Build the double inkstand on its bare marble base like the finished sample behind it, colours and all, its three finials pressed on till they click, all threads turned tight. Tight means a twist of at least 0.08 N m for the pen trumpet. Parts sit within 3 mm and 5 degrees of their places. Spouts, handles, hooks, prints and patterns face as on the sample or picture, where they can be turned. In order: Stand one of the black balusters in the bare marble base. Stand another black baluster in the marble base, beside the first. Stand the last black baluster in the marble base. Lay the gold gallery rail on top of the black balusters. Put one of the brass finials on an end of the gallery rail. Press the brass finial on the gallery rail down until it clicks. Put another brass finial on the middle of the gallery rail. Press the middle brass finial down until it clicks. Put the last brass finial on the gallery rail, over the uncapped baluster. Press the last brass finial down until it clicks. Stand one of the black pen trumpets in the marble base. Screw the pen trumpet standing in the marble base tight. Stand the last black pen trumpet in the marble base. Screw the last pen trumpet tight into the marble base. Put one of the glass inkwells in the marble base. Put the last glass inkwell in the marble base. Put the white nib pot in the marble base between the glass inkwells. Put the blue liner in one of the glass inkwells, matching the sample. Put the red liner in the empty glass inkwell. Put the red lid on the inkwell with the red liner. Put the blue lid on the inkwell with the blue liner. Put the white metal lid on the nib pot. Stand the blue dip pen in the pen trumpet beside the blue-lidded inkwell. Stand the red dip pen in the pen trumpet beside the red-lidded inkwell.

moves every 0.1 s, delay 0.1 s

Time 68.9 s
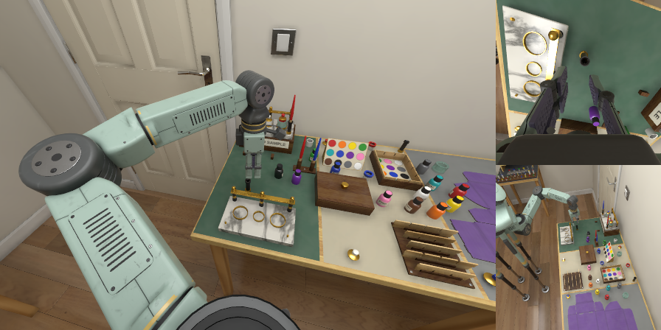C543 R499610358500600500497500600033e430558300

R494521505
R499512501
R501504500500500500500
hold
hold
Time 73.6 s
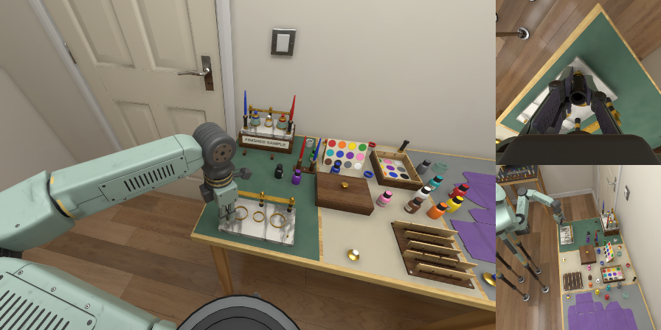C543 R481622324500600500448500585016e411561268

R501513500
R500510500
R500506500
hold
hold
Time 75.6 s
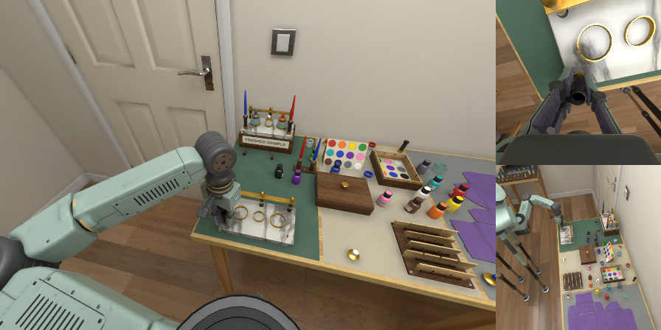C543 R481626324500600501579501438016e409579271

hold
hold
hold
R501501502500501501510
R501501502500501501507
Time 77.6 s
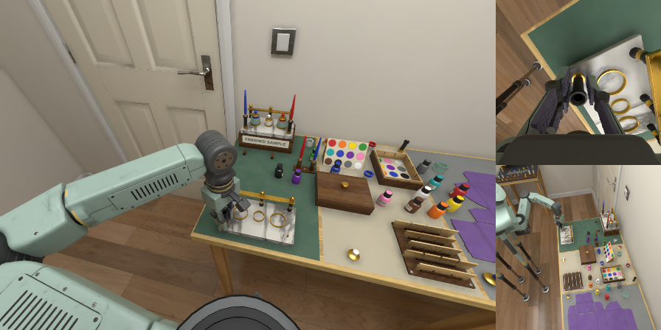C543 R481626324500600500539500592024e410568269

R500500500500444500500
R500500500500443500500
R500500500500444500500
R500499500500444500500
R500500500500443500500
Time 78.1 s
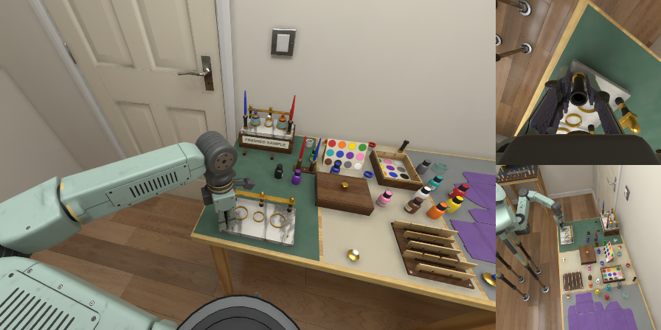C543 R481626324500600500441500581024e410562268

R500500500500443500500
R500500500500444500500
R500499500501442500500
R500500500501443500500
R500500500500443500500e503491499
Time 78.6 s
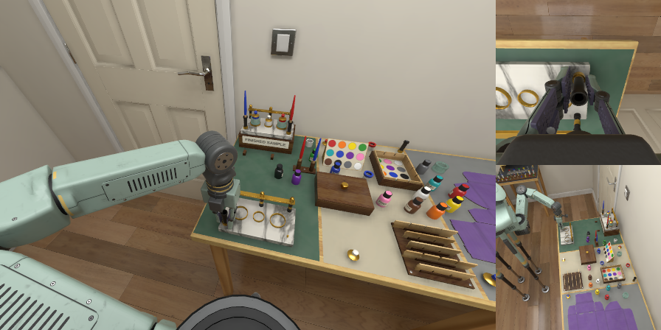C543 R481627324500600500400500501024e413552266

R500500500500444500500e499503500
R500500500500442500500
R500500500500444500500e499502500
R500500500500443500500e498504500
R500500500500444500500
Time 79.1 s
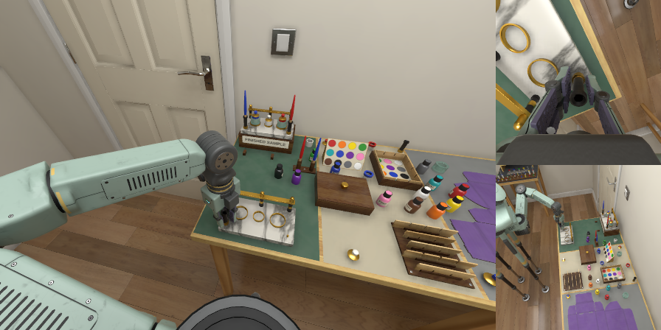C543 R481626324500600500456500410024e413553266

R499500500500443500500e501498500
R500500500500444500500e499502500
R500500500500456500500
R500500500500478500500
hold
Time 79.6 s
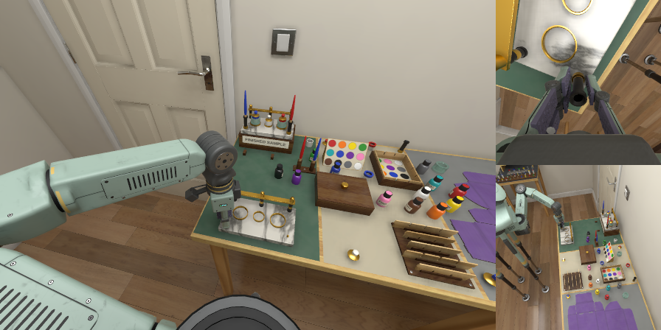C543 R481626324500600500525500403024e413551266

hold
R500500500500500500487
hold
hold
hold
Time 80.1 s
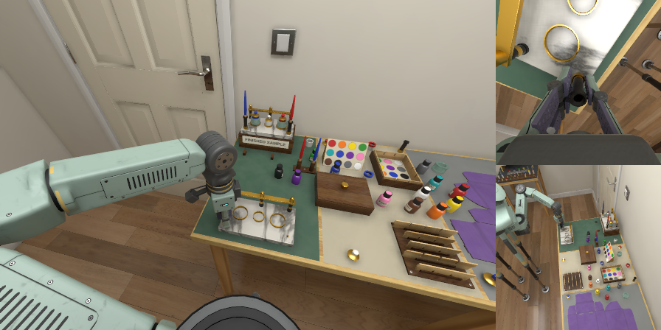C543 R481626324500600500526500403016e413551266

hold
hold
R500500500500504500500
R500500500500523500500
R500500500500544500500
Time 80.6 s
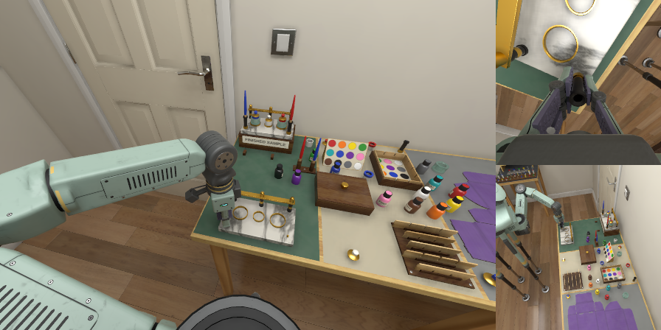C543 R481626324500600500505500400016e413552266

R500500500500556500500e494521503
R500500500500558500500
R500500501500556500500
R500500501500556499500
R500500501500558499500
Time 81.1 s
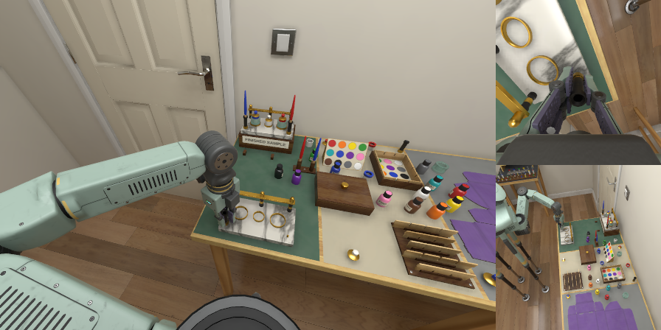C543 R481626324500600500422500437016e410561268

R500500501500556500500
R501500501500556500500e497517503
R501500501500556499500
R501500500500557499500
R501500500500558500500
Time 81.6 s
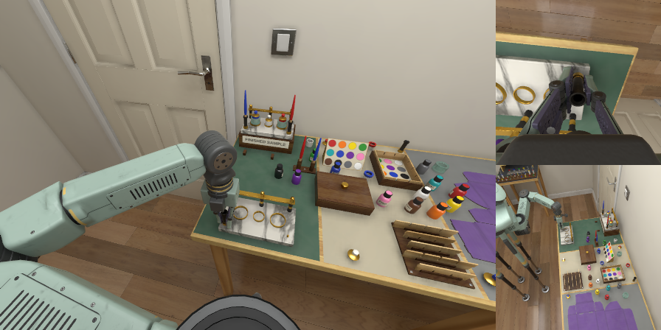C543 R481626324500600500410500543016e409569269

R501500500500557500500
R501500500500557499500
R501500500500558500500
R501500500500557500500e500514503
R501500500499558500500
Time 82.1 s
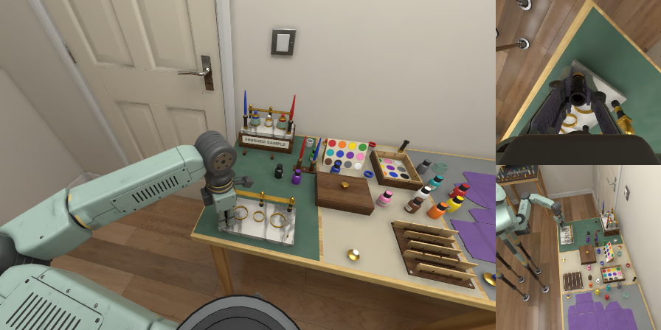C543 R481626324500600500481500598016e409575270

R501500499499558500500
R501500499500557500500e500495499
R501500499500556500500
R501500499499558500500
R501500499499557500500
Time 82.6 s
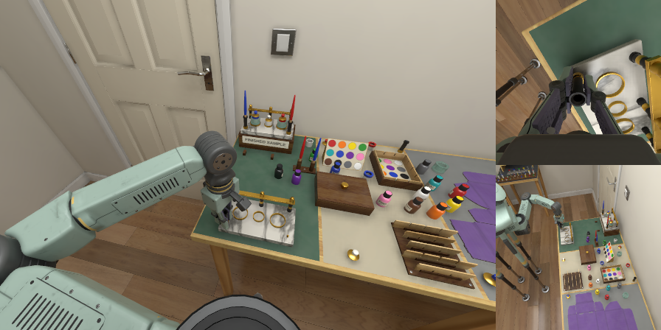C543 R481626324500600500575500566016e409577270

R500500499500557500500e500503500
R500500499500557500500e500487497
R500500499500558500500
R500499499500557500500
R500499500500556500500
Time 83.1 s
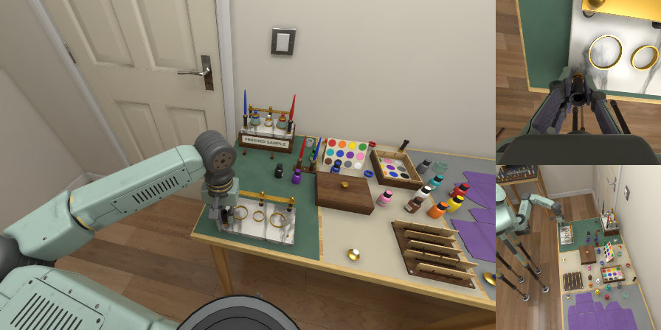C543 R481626324500600500591500459016e409577270

R500499500500553500500
R500499500500534500500
hold
R500499500500502500500
hold
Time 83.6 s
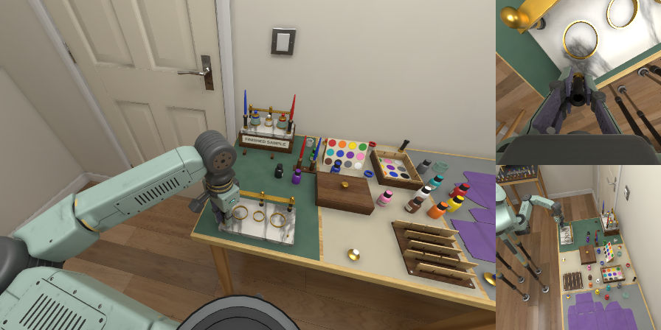C543 R481626324500600500568500427016e409580271

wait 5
R500498500
hold
hold
R500498500500500500510
R500498500500500500508
hold
hold
R500501500500488500500
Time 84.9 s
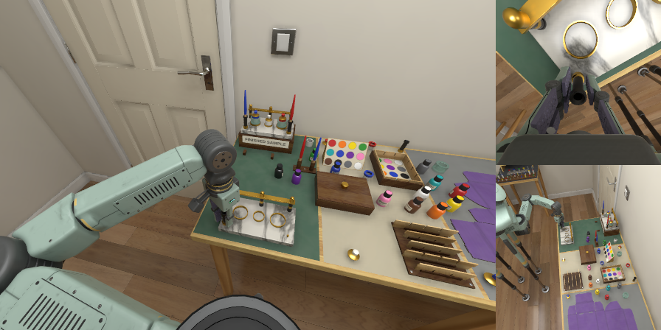C543 R481626324500600500568500427024e409579271

R500501500500466500500
R500500500500449500500
R500500500500444500500
R500500500500443500500
R500500500500443500500
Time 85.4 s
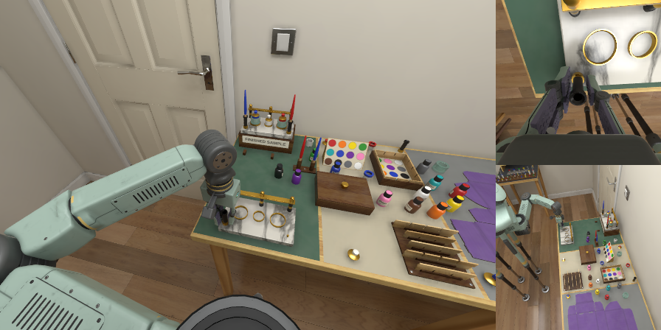C543 R481626324500600500599500490024e409574270

R500500499500443500500
R500500499500443500500
R500500500500444500500
R500499501500443500500
R499499500500444500500
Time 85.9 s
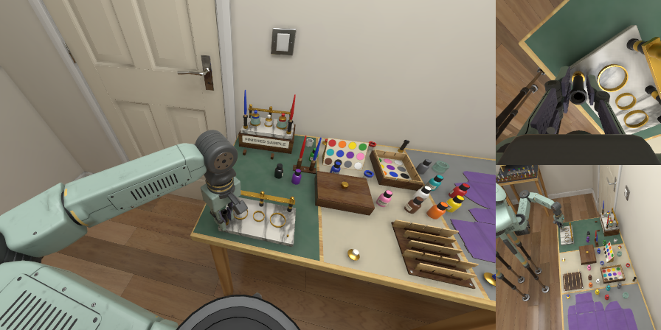C543 R481626324500600500551500586024e410567269

R500500500500444499500
R500500500500443500500
R500500500500444500500
R500500500500444500500e501488497
R500500500500442500500
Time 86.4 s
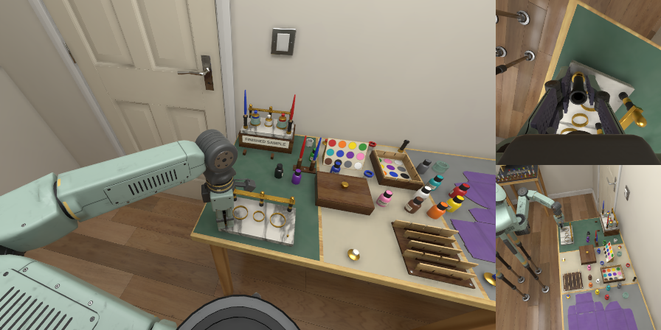C543 R481626324500600500453500588024e411559267

R500500500500443500500
R500500500500444500500
R500500500500444500500
R500500500500443500500e501496499
R500500500500444500500e499503500
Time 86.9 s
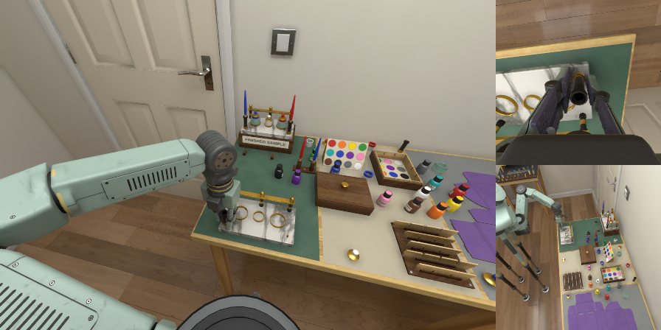C543 R481626324500600500401500515024e413552266

R500500500500444500500e501497499
R500500500500444500500e499502500
R500500500500443500500e499501499
R500500500500444500500e502494499
R500500500500443501500e499501500
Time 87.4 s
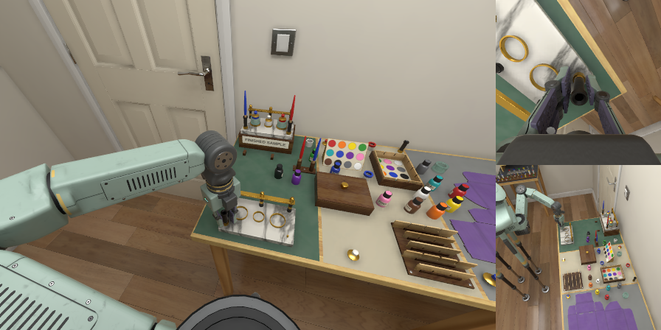C543 R481626324500600500436500423024e413552266

R500499500500443500500
R500500500500444500500e503490499
R500500500500456500500
R500500500500478500500
hold
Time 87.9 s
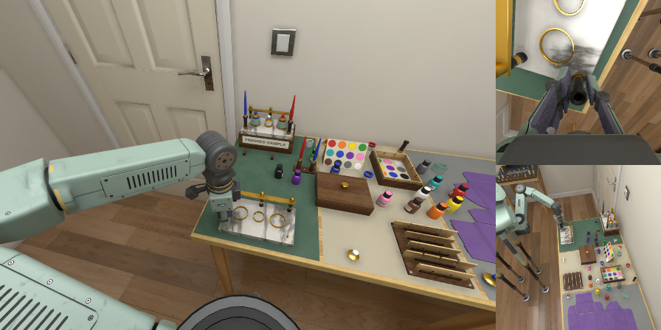C543 R481626324500600500520500402024e414549266

hold
R500500500500500500487
hold
hold
hold
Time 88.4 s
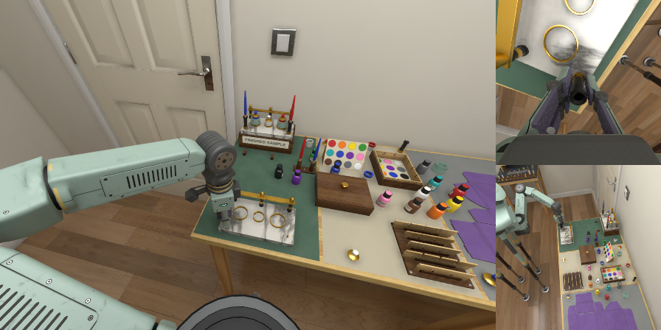C543 R481626324500600500522500403017e414549266

hold
hold
R500500500500513500494
R500500500500534500500
R500500500500551500500
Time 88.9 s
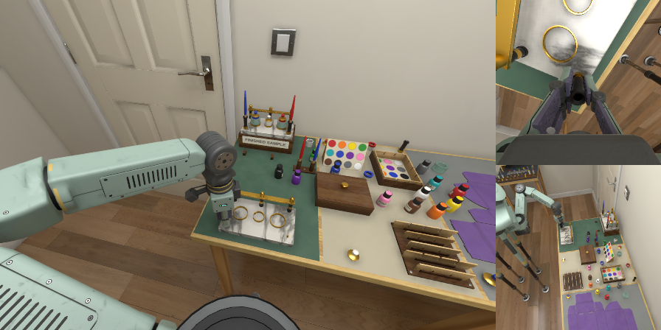C543 R481626324500600500500500400016e413551266

R500500500500556500500e494521503
R500500500500557500500
R501500500500556500500
R501500500500556500500
R501500500500557500500
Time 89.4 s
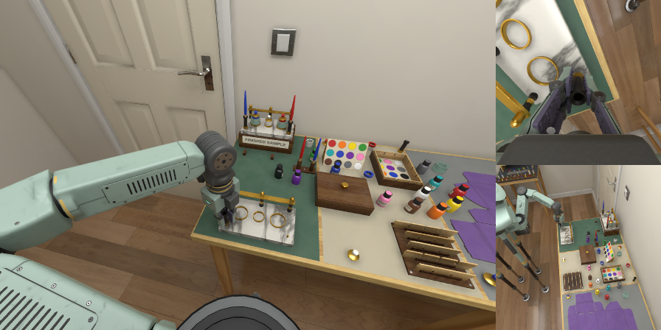C543 R481626324500600500421500438016e411560267

R501499500500557500500e498517504
R501499500500557500500
R501499500500557500500
R501499500500556500500
R501499500500557500500
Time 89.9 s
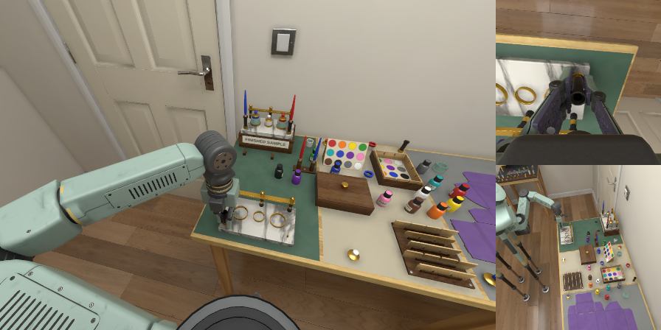C543 R481626324500600500407500536016e409568268

R501499500500557500500
R501499500500557500500e499515503
R501499500500556500500
R501499499500557500500
R501499499500556500500
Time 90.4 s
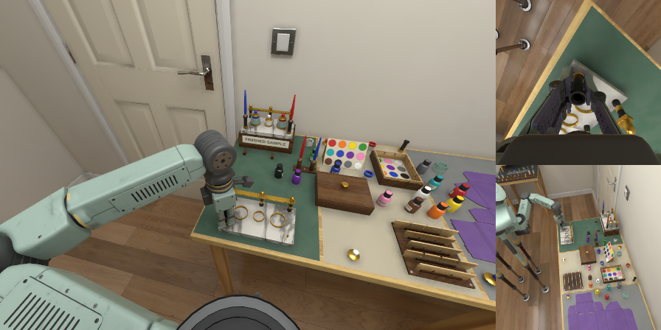C543 R481626324500600500493500600016e409575270

R501499499500556500500
R501499499500557500500e500503501
R501499499500557500500e499493498
R500499499500556500500
R500499499500556500500
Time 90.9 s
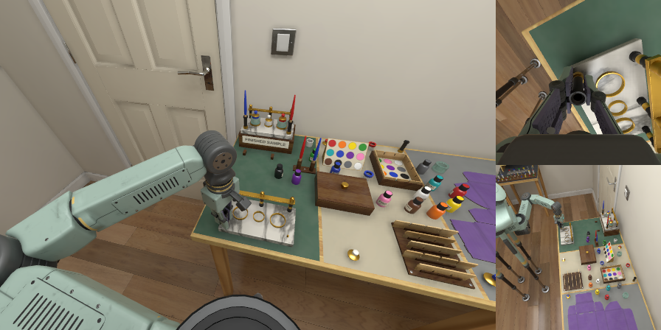C543 R481626324500600500575500566016e409576270

R500499499500557500500
R500499500500557500500e500493499
R500499500500556500500e500487498
R500499500500556500500
R500499500500556500500
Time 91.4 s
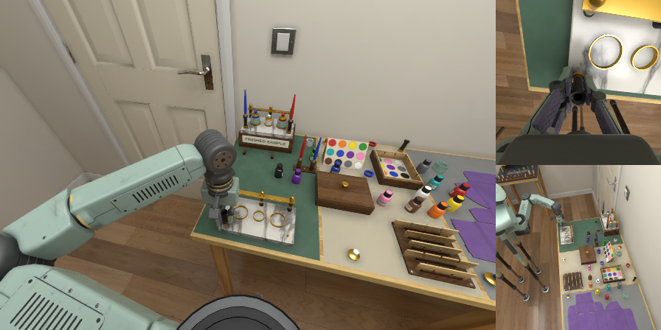C543 R481626324500600500595500470016e409576270

R500499500500545500500
R500499500501523500500
hold
hold
R500499500500500500510
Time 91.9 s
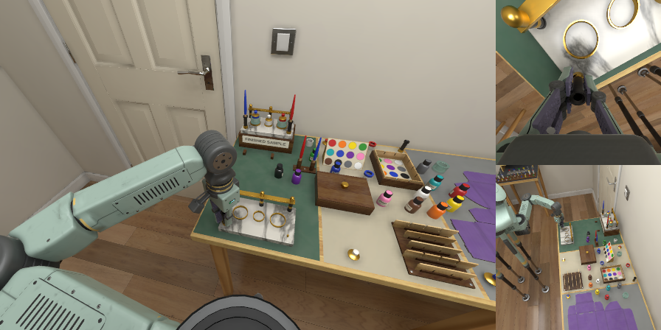C543 R481626324500600500568500427016e409578270

R500499500500500500508
hold
hold
R500500500500496500500
R500500500500477500500
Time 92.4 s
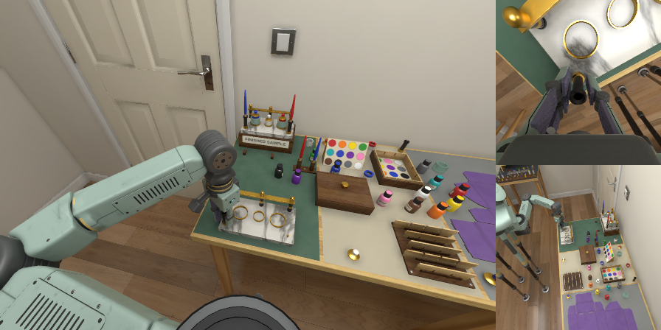C543 R481626324500600500569500427024e409578270

R500500500500456500500
R500500500500445500500
R500500500500443500500
R500500500500443500500
R500500500500443499500
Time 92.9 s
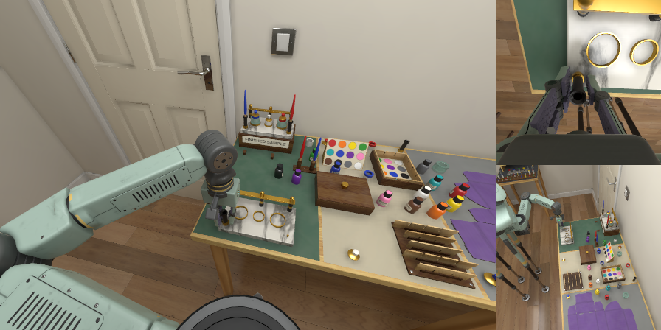C543 R481626324500600500599500511024e409572270

R500500500500443499500
R500500500500444500500
R500500500500442500500
R500500500500443500500
R500500499500444500500
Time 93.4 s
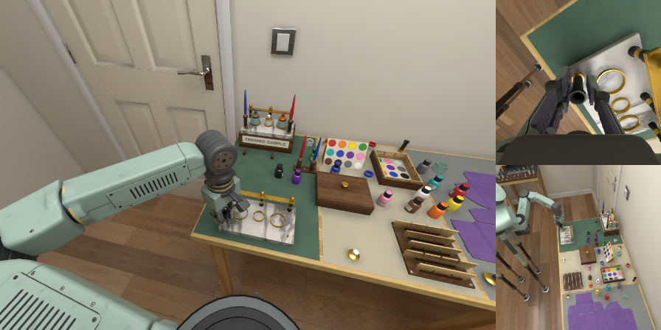C543 R481626324500600500550500586024e410565268

R500499500500443500500
R500499500500443500500e501487497
R500500500500443500500
R500501500500443500500
R500500500500444500500
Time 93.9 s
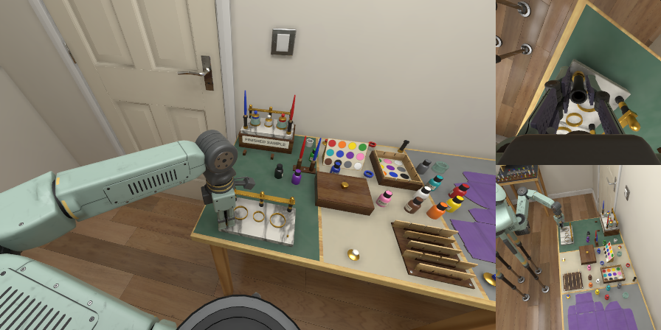C543 R481626324500600500453500588024e411557267

R500499500500442500500
R500499500500443500500e502489497
R500500500501444500500e499502499
R500500500500444500500
R500500500500443500500e501494498
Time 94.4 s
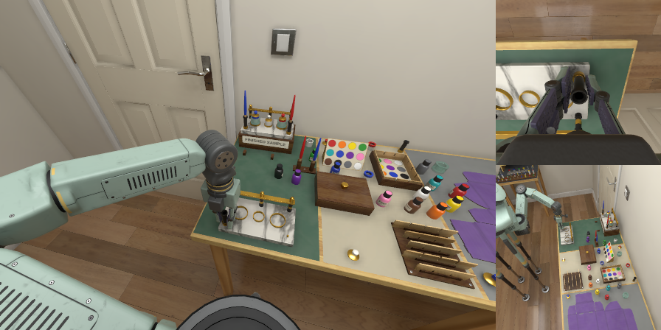C543 R481626324500600500400500494024e413552266

R500500500500443500500e499502500
R500500500500443500500
R500500500500444500500e500501500
R500500500500443500500e499504500
R500500500500443500500
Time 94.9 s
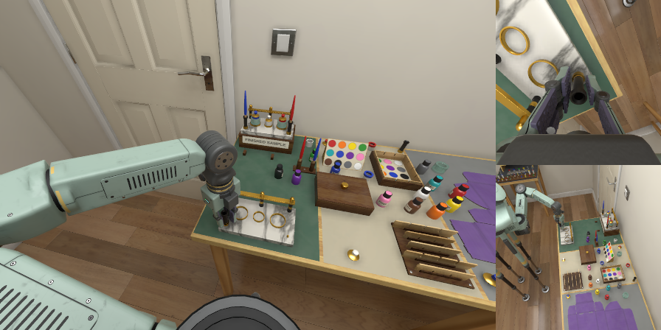C543 R481626324500600500454500411024e412552266

R499500500500444500500e505486498
R500500500500446500500e500499499
R500500500500467500500e497509501
R500500500500487500500
hold
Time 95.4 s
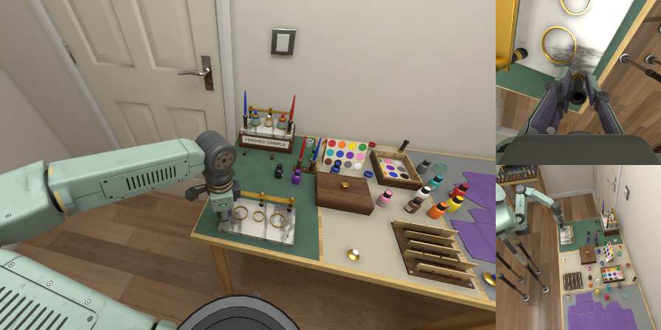C543 R481626324500600500523500403024e413552266

R500500500500500500487
hold
hold
hold
hold
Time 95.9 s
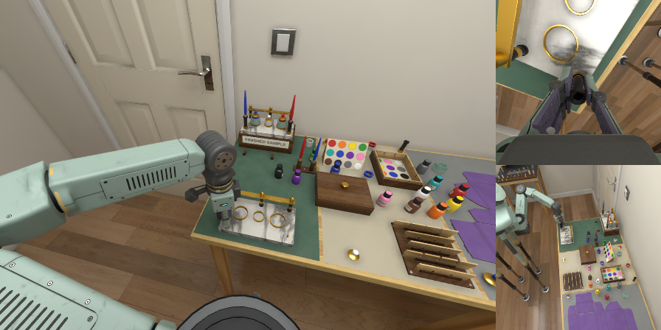C543 R481626324500600500523500403016e413552266

R500500500500500500494
R500500500500504500500
R500500500500523500500
R500500500500544500500
R500500500500555500500e495521504
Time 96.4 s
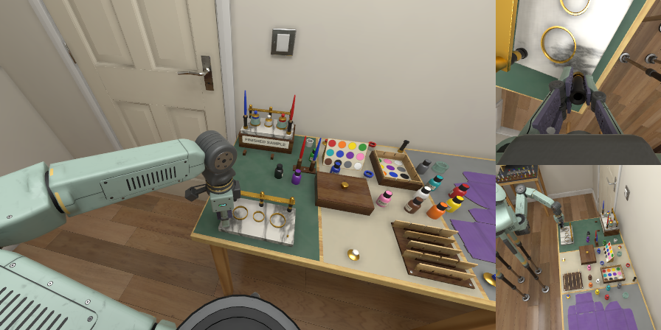C543 R481626324500600500502500400016e412554266

R500500500500556500500
R500500500500557500500
R501500500500557500500
R501500500500556500500
R501500500500556500500
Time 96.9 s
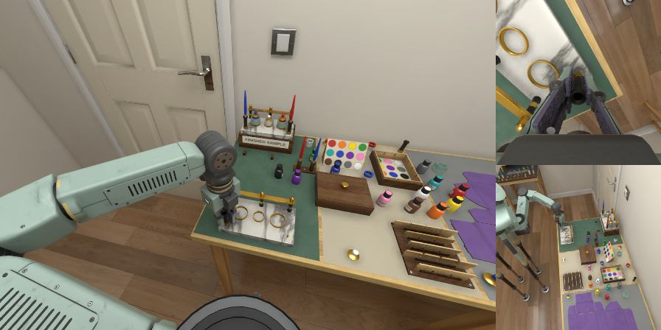C543 R481626324500600500411500455016e410563268

R501500500500557500500
R501500500500557499500e498517502
R501500500500557499500
R501500500500557500500
R501500500500557500500
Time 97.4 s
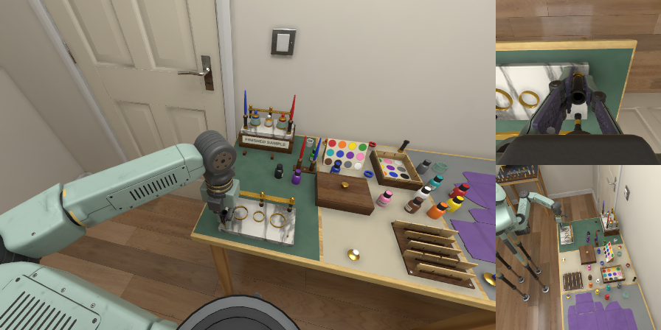C543 R481626324500600500411500545016e409571269

R501500500500557500500e500515504
R501500500500558500500
R501499499500556500500
R501499499500556500500
R501499499500557500500e500500500
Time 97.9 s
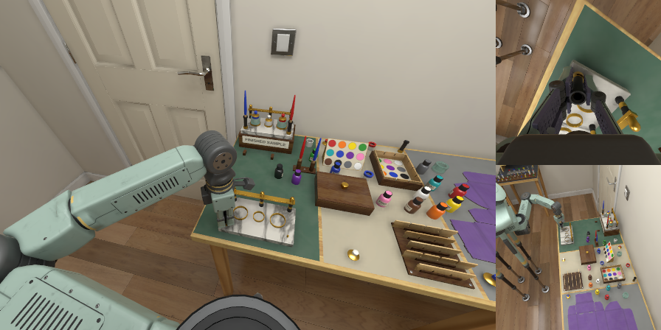C543 R481626324500600500492500600016e409577270

R501499499500557500500e500493499
R501499499500557500500
R500499499500556500500
R500499499500557500500
R500499499500556500500e500491498
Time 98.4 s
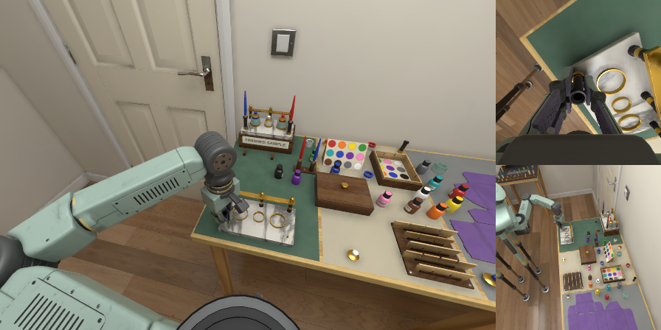C543 R481627324500600500587500550016e409579270

R500499500500557500500
R500499500500557500500
R500499500500557500500
R500499500500556500500
R500499500500552500500
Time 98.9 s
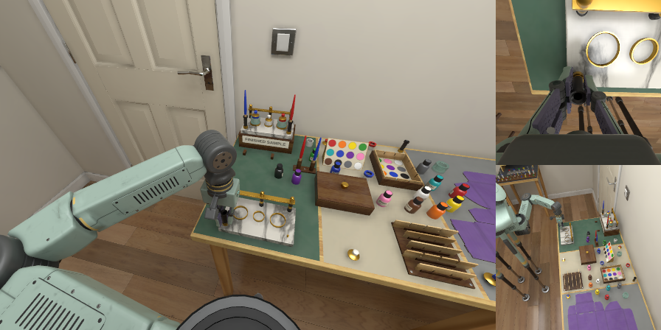C543 R481626324500600500587500451016e409579271

R500499500500534500500
R500499500501513500500
hold
R500499500500500500500
R500499500500500500510
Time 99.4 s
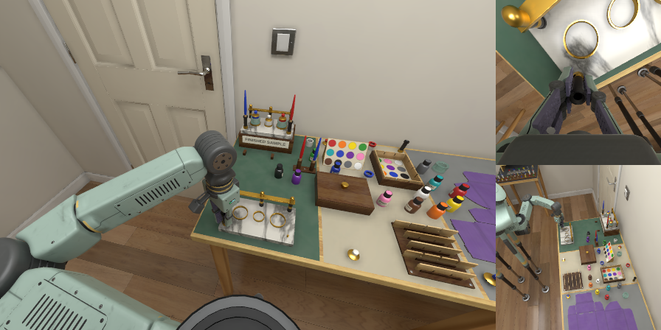C543 R481626324500600500569500427016e409581271

R500499500500500500508
hold
hold
R500500500500496500500
R500500500500477500500
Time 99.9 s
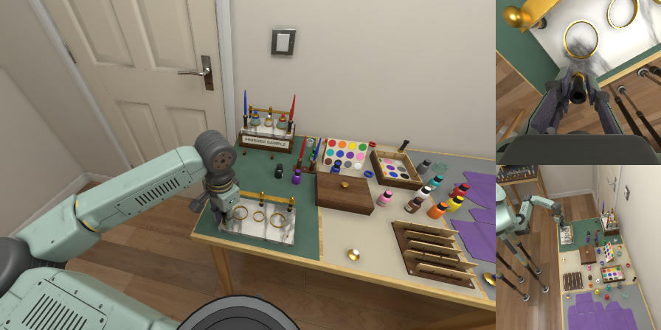C543 R481626324500600500569500428024e409581271

R500500500500457500500
R500500500500446500500
R500500500500444500500
R500500500500443500500
R500500500500444500500
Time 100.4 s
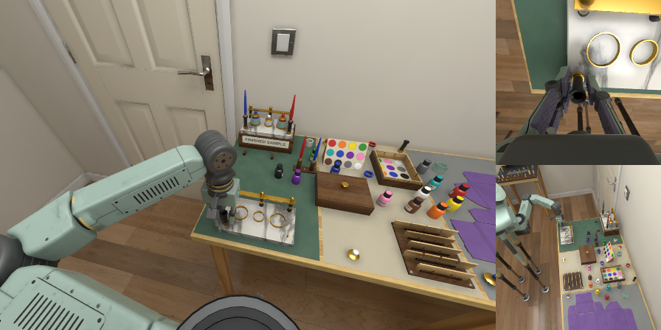C543 R481626324500600500600500502024e409575270

R500500500500443500500
R500500500500442500500
R500500500500443500500
R500500500500444500500
R500500500500443499500
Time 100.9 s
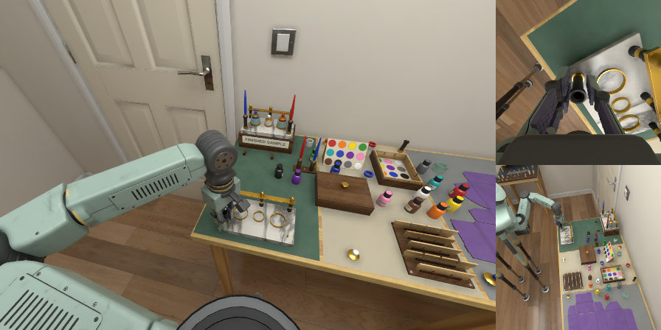C543 R481626324499600500541500591024e410568269

R500500500500444499500
R499500500500444500500
R500500500500443500500
R500499500500444500500
R500499500500444500500
